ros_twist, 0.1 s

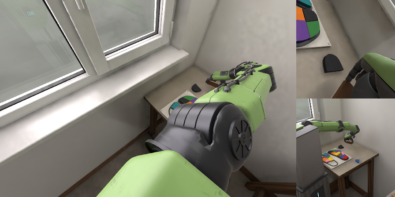R 121 -756 69, 9 -27 -96, 95 31 0, 45, tips 15 4 124, 15 86 125, 7 43 71, -10 40 63. Base. Head -49 56. Camera 97 -54 679, 37 -43 -82, -75 -66 0

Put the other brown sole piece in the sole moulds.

twist: {linear: {x: 0.000, y: -0.001, z: 0.099}, angular: {x: 0.00, y: 0.00, z: 0.00}}
gripper: {position: 0.031}
thumb: {thumb_x: 0.000, thumb_y: 0.000, thumb_z: 0.000}
index: {index_x: 0.000, index_y: 0.000, index_z: 0.000}
middle: {middle_x: 0.000, middle_y: 0.000, middle_z: 0.000}
ring: {ring_x: 0.000, ring_y: 0.000, ring_z: 0.000}
cmd_vel: {linear: {x: 0.000, y: 0.000}, angular: {z: 0.00}}
head: {pan: 0.00, tilt: 0.00}
